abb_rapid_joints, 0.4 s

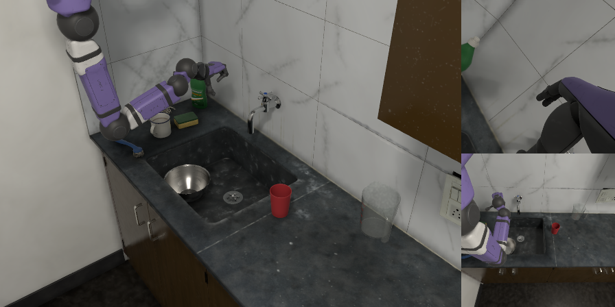R joints 4 1 115 -32 -52 6, 520 86 1122, 42 4 -90, 82 41 40, 84, tips 15 -2 122, 24 97 121, 6 97 123, -9 31 78, -19 32 71. Torso joints 487. Base. Camera -428 -1358 2039, 46 67 -59, 81 -58 -3
MoveAbsJ [3.9,0.9,115.0,-32.5,-51.9,6.3], vmax, fine, tool0;
g_MoveTo 83.6;
Set_thumb [15.1,-2.0,122.0];
Set_index [23.8,96.7,121.1];
Set_middle [6.0,96.6,122.9];
Set_ring [-8.9,31.4,78.4];
Set_little [-18.5,32.0,70.5];
Set_torso [486.8];
Set_base [0.0,0.0,0.0];

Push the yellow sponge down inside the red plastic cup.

MoveAbsJ [-3.4,1.1,105.3,-31.5,-44.1,-8.8], vmax, fine, tool0;
g_MoveTo 83.2;
Set_thumb [15.0,-2.5,122.1];
Set_index [23.8,96.5,121.2];
Set_middle [6.1,96.2,122.9];
Set_ring [-9.1,31.2,77.6];
Set_little [-17.6,32.0,70.6];
